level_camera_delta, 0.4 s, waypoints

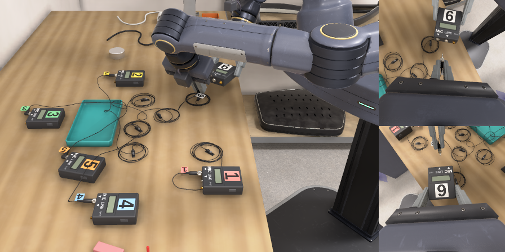R 98 495 966, -34 79 -51, -83 0 55, 64. L 24 490 856, 26 84 47, 87 0 -49, 7. Camera 586, 0 58 81, 100 0 0

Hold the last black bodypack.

R501499485500492500490 L504500509499500501493
